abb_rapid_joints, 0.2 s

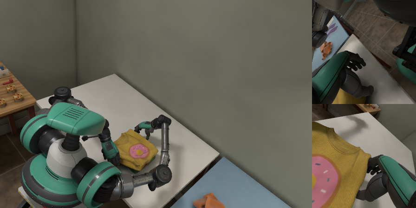R joints 89 30 -61 75 104 -86 -50, 568 -57 73, -9 1 -100, -7 100 2, 57, tips 15 11 125, 21 83 125, 4 83 125, -12 84 122, -28 86 110. L joints 105 38 -86 135 95 -56 -13, 294 -49 64, 8 -2 -100, 30 95 0, 57, tips 15 -11 124, 21 -83 125, 4 -83 125, -12 -84 122, -28 -86 109. Torso joints 141. Base. Camera -354 -625 1197, 69 39 -61, 60 -78 18
T_ROB_R: MoveAbsJ [89.0,29.6,-61.0,75.4,103.6,-85.9,-49.6], vmax, fine, tool0;
T_ROB_R: g_MoveTo 57.2;
T_ROB_R: Set_thumb [15.1,10.5,124.5];
T_ROB_R: Set_index [21.0,82.9,125.2];
T_ROB_R: Set_middle [3.9,82.6,125.3];
T_ROB_R: Set_ring [-12.4,83.9,121.9];
T_ROB_R: Set_little [-27.9,85.7,109.6];
T_ROB_L: MoveAbsJ [104.5,38.2,-86.4,135.0,94.7,-55.7,-13.1], vmax, fine, tool0;
T_ROB_L: g_MoveTo 57.5;
T_ROB_L: Set_thumb [15.3,-10.7,124.3];
T_ROB_L: Set_index [20.9,-83.2,125.1];
T_ROB_L: Set_middle [4.0,-83.1,125.1];
T_ROB_L: Set_ring [-12.1,-84.0,122.0];
T_ROB_L: Set_little [-27.6,-85.6,109.4];
Set_torso [141.1];
Set_base [0.0,0.0,0.0];

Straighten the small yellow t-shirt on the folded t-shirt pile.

T_ROB_R: g_MoveTo 57.5;
T_ROB_R: Set_thumb [15.1,10.6,124.5];
T_ROB_R: Set_index [21.1,82.5,125.3];
T_ROB_R: Set_ring [-12.5,83.5,121.9];
T_ROB_R: Set_little [-27.9,85.2,109.4];
T_ROB_L: MoveAbsJ [104.1,38.2,-86.0,133.3,96.1,-56.3,-15.7], vmax, fine, tool0;
T_ROB_L: g_MoveTo 57.7;
T_ROB_L: Set_thumb [15.4,-10.3,124.3];
T_ROB_L: Set_index [20.9,-83.3,125.1];
T_ROB_L: Set_middle [4.1,-83.1,125.1];
T_ROB_L: Set_ring [-12.1,-83.8,122.0];
T_ROB_L: Set_little [-27.5,-85.3,108.6];
